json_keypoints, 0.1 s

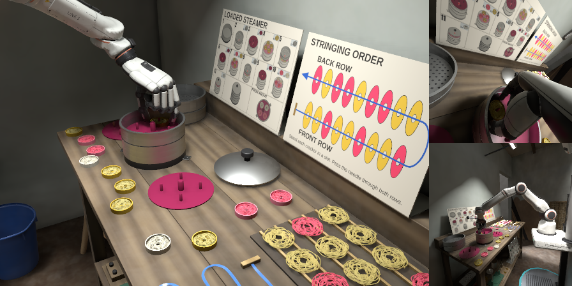R 746 107 106, 0 0 -100, 53 -85 0, 40, tips 21 24 177, 21 109 178, 9 62 105, -14 57 93, -30 56 84. Base. Camera 97 -898 613, 59 67 -45, 75 -66 -1
{"arm": {"points": [746.9, 107.0, 225.6, 730.3, 132.1, 105.6, 762.4, 81.3, 105.6], "thumb": [20.9, 23.9, 177.0], "index": [20.9, 108.7, 177.9], "middle": [8.8, 61.9, 105.3], "ring": [-14.0, 57.4, 92.8], "little": [-30.4, 55.9, 83.8]}, "base": [0.0, 0.0, 0.000]}

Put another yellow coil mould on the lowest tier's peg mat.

{"arm": {"points": [746.1, 106.7, 237.4, 729.5, 131.9, 117.4, 761.7, 80.8, 117.4], "thumb": [20.9, 23.2, 177.0], "middle": [8.8, 62.0, 105.7], "ring": [-14.1, 57.5, 94.0], "little": [-30.0, 56.1, 83.9]}, "base": [0.1, 0.2, 0.000]}
